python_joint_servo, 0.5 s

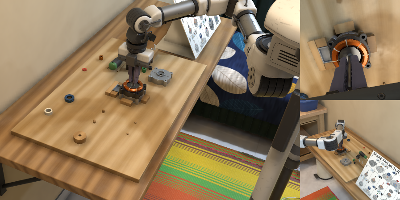R joints 50 102 -91 116 -80 84 -39, 673 69 96, 0 0 -100, -97 -26 0, 8. Torso joints 618. Base. Camera -33 1008 898, 44 -66 -60, -79 -61 9
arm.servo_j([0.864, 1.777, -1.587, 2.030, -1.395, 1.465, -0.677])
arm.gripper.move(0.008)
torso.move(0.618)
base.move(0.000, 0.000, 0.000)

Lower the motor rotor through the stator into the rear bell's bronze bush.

arm.servo_j([0.864, 1.772, -1.595, 2.031, -1.404, 1.459, -0.676])
arm.gripper.move(0.023)
